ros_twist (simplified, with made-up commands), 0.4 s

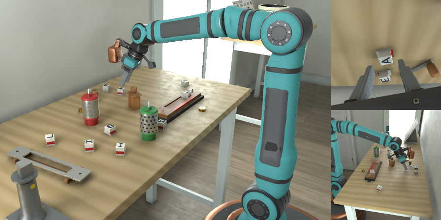R 725 3 62, 38 14 -91, -36 93 -1, 44. Camera -145 943 518, 52 -74 -42, -82 -58 2

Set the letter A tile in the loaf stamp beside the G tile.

twist: {linear: {x: 0.002, y: 0.000, z: -0.005}, angular: {x: 0.00, y: 0.00, z: 0.00}}
gripper: {position: 0.044}
